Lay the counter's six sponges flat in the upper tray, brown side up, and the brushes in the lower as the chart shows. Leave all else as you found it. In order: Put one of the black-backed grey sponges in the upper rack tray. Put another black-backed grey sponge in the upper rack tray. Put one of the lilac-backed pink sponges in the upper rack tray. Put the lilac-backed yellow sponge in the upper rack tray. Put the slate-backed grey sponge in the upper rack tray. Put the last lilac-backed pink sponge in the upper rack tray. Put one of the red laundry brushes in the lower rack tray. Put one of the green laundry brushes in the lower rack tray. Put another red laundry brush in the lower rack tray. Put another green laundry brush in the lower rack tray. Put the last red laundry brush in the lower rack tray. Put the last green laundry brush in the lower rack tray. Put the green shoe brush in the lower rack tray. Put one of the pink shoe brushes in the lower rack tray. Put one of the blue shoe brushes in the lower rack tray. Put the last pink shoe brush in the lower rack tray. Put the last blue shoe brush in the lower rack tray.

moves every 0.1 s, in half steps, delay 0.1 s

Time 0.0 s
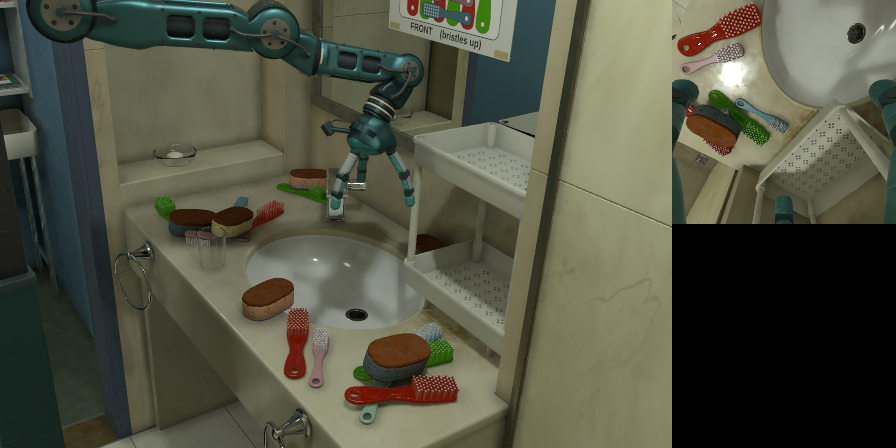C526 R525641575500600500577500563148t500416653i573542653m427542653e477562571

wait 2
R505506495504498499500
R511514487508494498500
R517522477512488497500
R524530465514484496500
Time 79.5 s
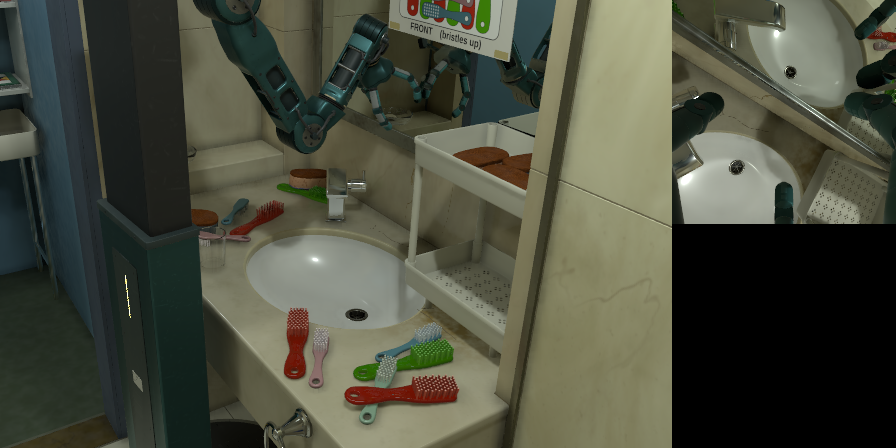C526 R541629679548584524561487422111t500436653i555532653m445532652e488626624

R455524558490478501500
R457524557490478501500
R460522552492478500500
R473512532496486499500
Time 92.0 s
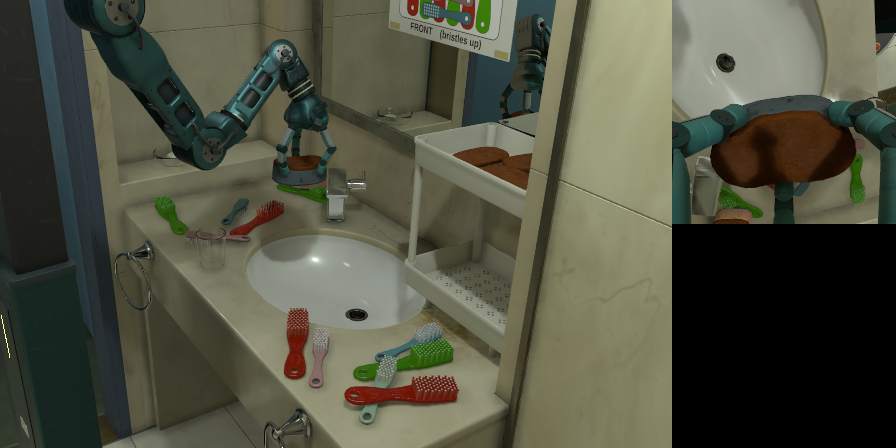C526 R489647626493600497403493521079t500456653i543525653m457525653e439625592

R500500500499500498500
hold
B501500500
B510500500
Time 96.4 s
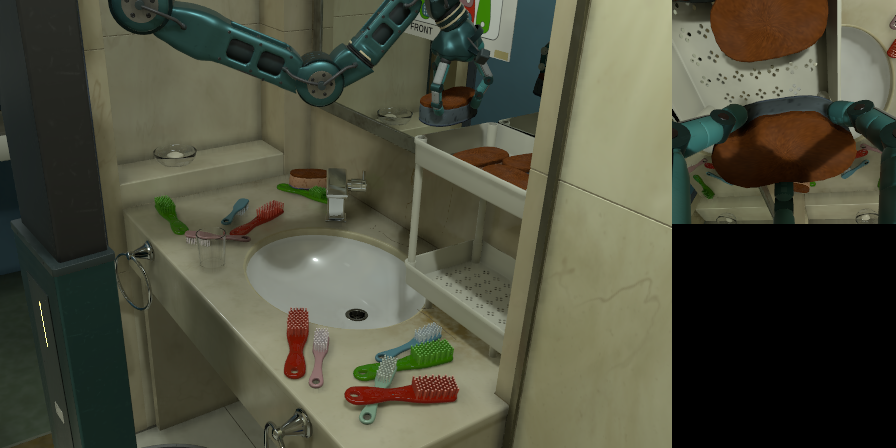C526 R565599597503599513401501513079t500456653i543525653m457525653e498587584

R527542486495492503500
R522560490496494501500
R510564497498496501500
R502554499
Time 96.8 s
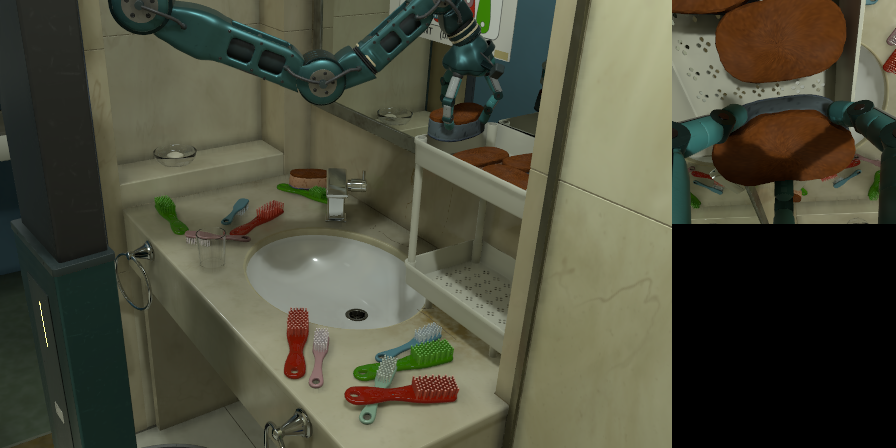C526 R570608595499600509400499507079t500456653i543525653m457525653e499587583

R498544501
R498534501
R500520500
hold
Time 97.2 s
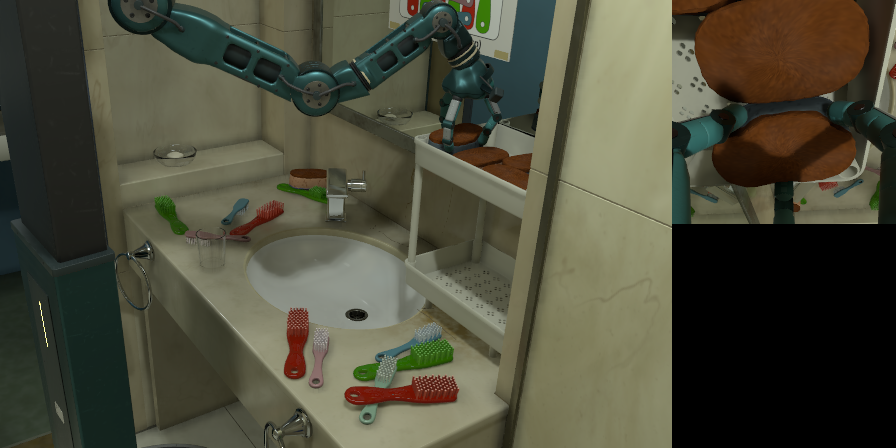C526 R571618595499600509400499506079t500456653i543525653m457525653e496592582

hold
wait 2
Rt500499500i499499500m502499500
Rt500491500i504502500m497502500
Rt500486499i508504499m493504500
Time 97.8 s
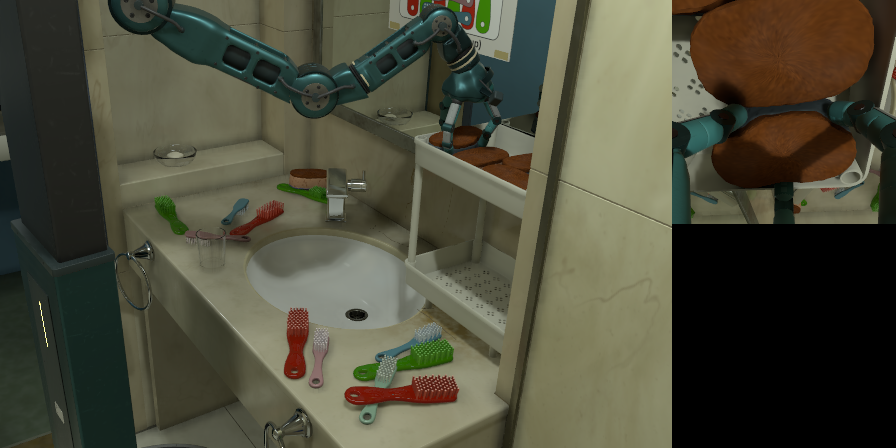C526 R571619595499600509400499506079t500456653i543525653m456525653e496592582

Rt500488499i507504499m494504500
Ri505503499m494503499
Ri502501500m494503500
Rm494503499
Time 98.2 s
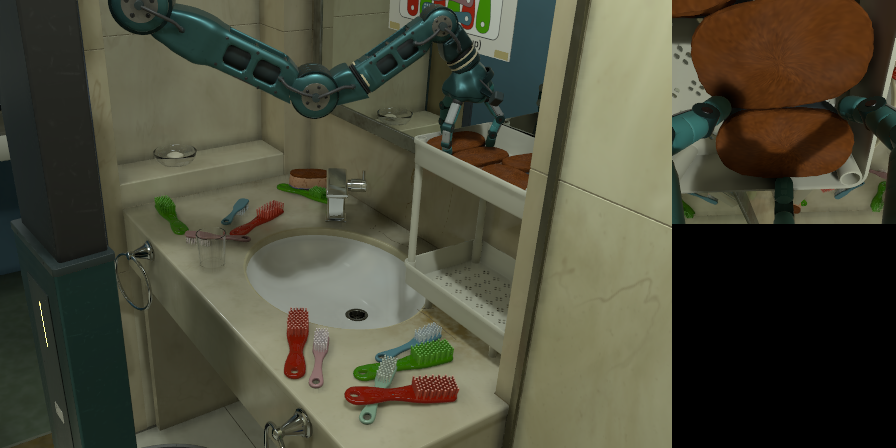C526 R571619594499600509400499506099t500441652i551529652m452528653e496592582

hold
hold
R500498500m496502500
hold
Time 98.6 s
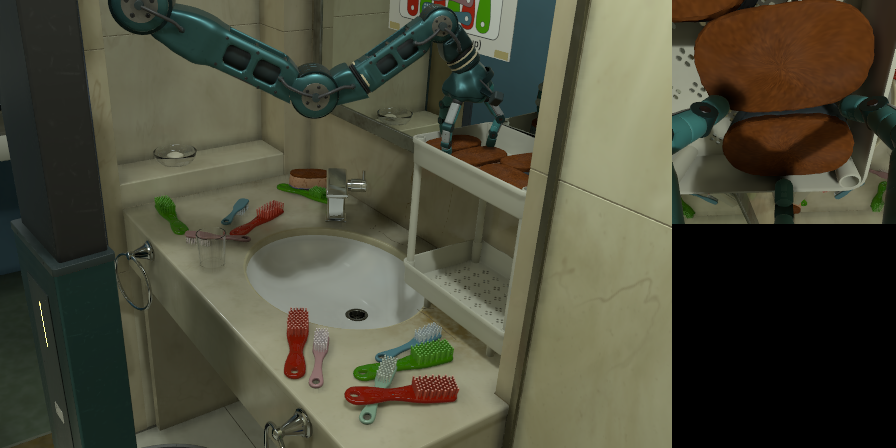C526 R571619595499600509400499506102t500441652i551530652m449530652e496592582

R499498498
R501498498
R502496499
R500486500m499500500
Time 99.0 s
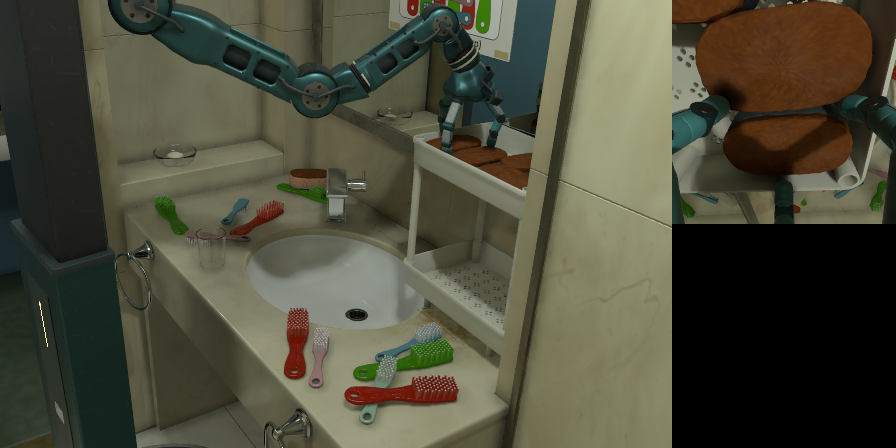C526 R571618594499600509400499506103t500441652i551530652m447531652e496592582

R500476500m502499500
R499468498m503498500
R499468498
R500478500
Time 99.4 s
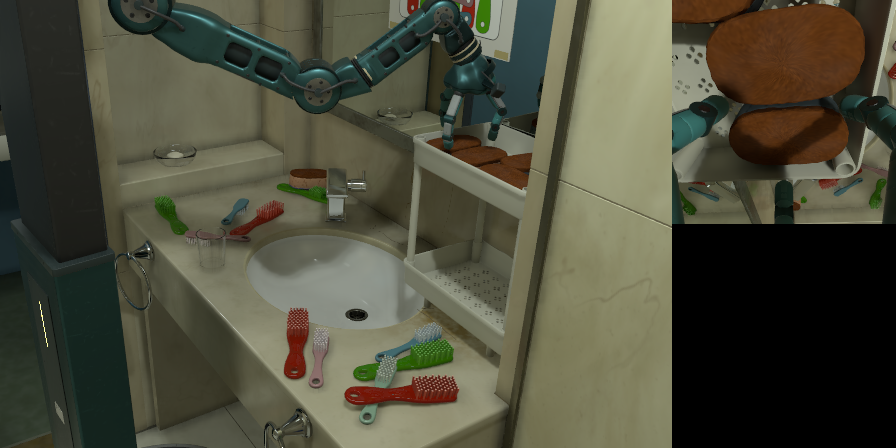C526 R571614594499600509400499506103t500441652i551530652m448530652e497590582

hold
hold
hold
R487498522499496504500t500495500i504503500m495503500
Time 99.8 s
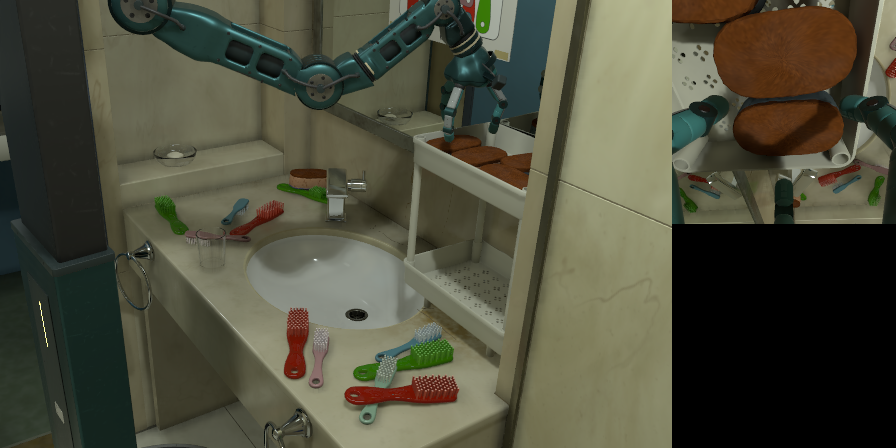C526 R571611594499600509400499506102t500441652i551530652m449529652e498588582

R473496545498492507500
R460496567498488509500
R452498577497486511500
R452500575497488511500
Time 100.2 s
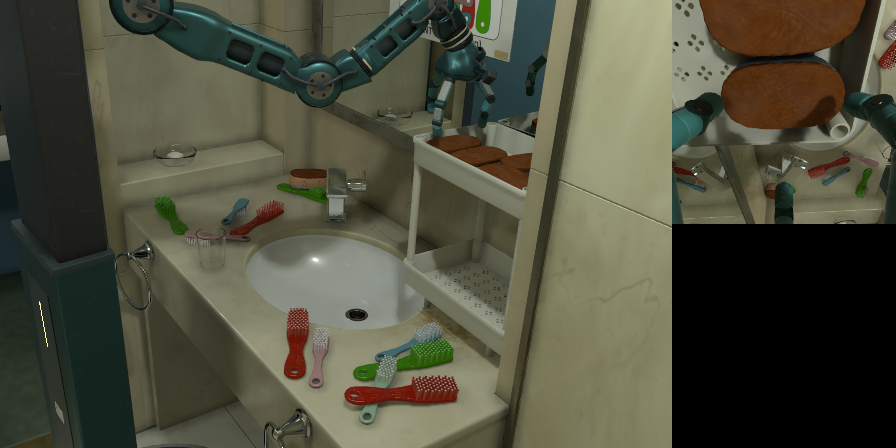C526 R564611604494599508400494500111t500436652i555532652m444532652e497588587

R454502568499488511500
R455508562499488513500
R453512562499488513500
R445520573497486513500
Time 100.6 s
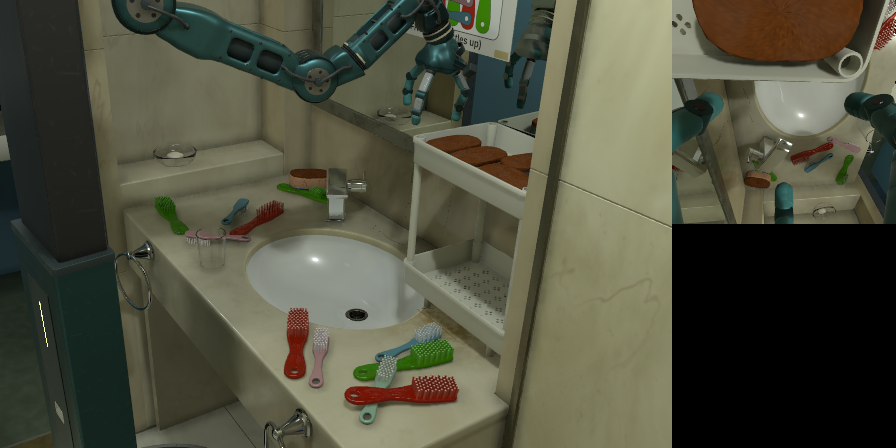C526 R554612619485599505402485491112t500436652i555532652m444532652e494589596

R434526586498484515500
R427528592498484517500
R427528590498484515500
R426528586498482515500
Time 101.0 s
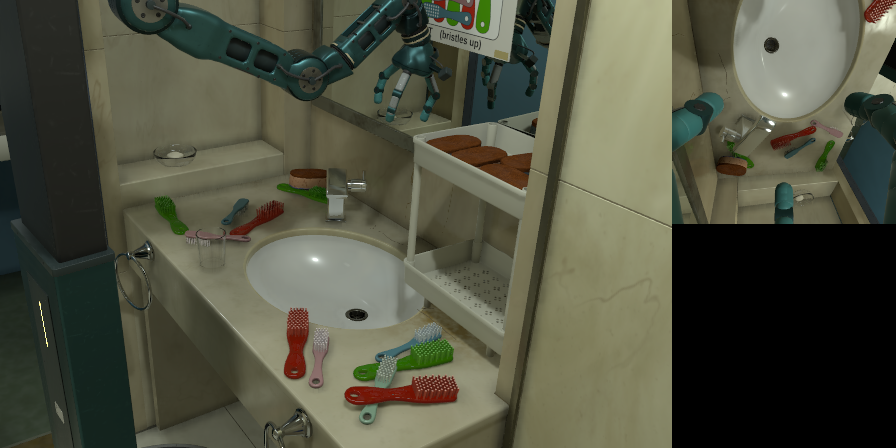C526 R539617638473596501406474480112t500436652i555532652m444532652e489591606

R425530584499482513500
R425530582501484510500
R421528583501484510500
R419526582500484508500
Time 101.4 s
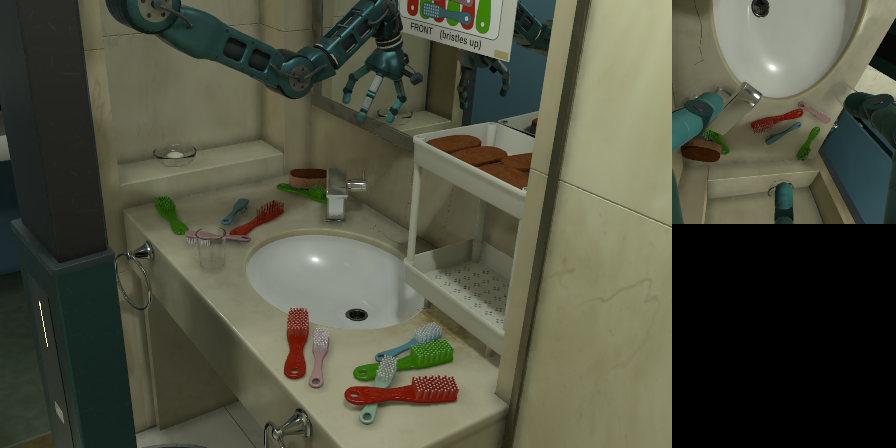C526 R523623656465594496412466468112t500436652i555532652m444532652e482593616

R419528582502484508500
R418528580503484505500
R417526578505484505500
R415524577505484505500
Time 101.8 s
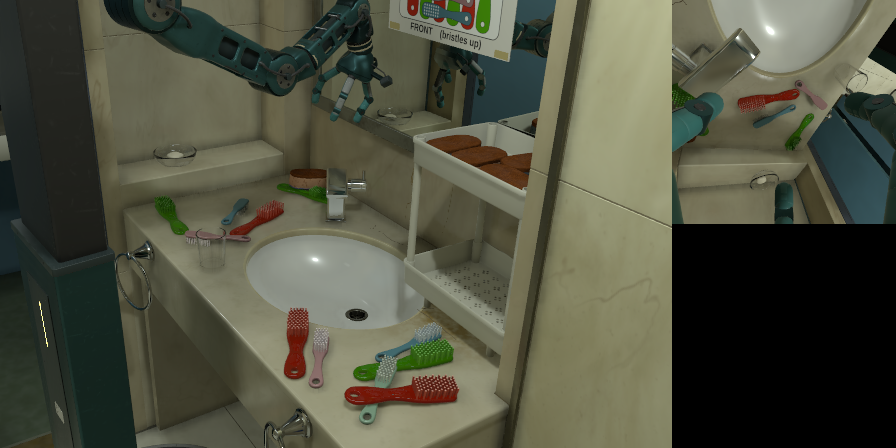C526 R505629674461592492418462457112t500436652i555532652m444532652e473595625

R413524575507486502500
R413524575508486500500
R412524573508486500500
R410522572510486499500
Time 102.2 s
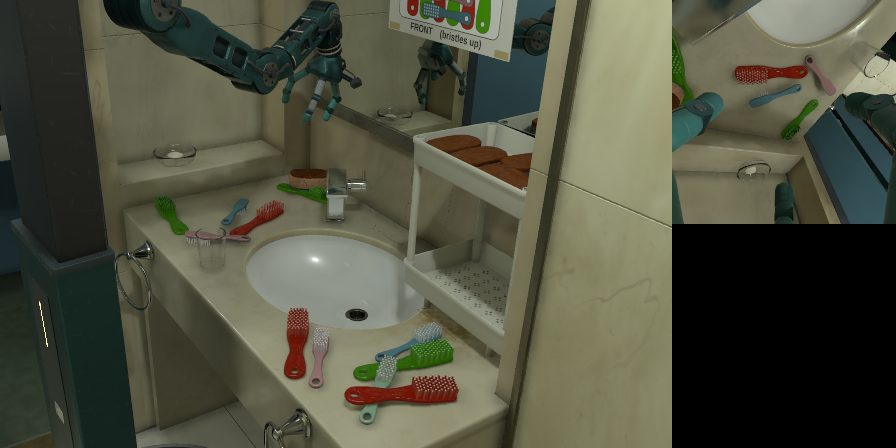C526 R486635690461592492424463446112t500436652i555532652m444532652e462596632

R410522572512486499500
R409522570514486498500
R407520569516488498500
R406520567516488498500
